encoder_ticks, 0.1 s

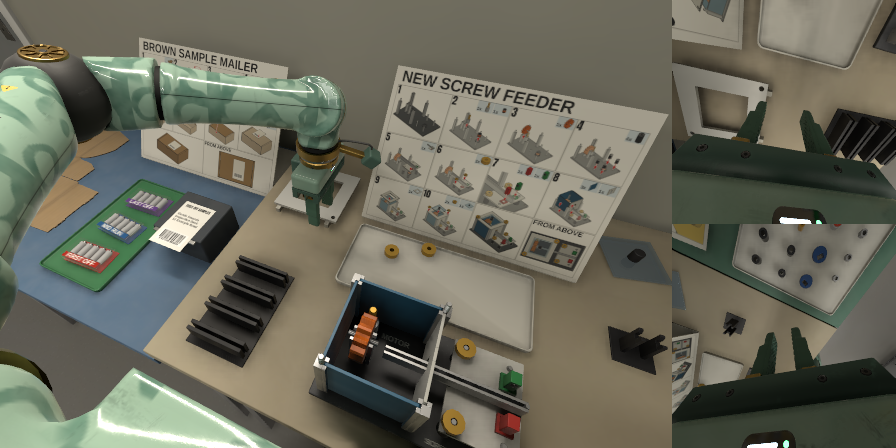R joints 127 87 -114 112 -125 117 -143, 376 -459 1061, 0 0 -100, -78 -62 0, 22. L joints 93 41 -101 92 114 -92 -11, 507 223 931, -1 1 -100, -100 0 1, 48. Torso joints 351. Base. Camera 133 30 1383, 59 26 -76, 39 -92 0
3489,3035,747,3318,621,3378,420,22,3102,2512,896,3096,3348,1001,1928,48,351,0,0,2048

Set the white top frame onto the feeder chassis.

3489,3035,747,3317,620,3378,420,22,3054,2516,917,2981,3322,1028,1802,48,351,0,0,2048
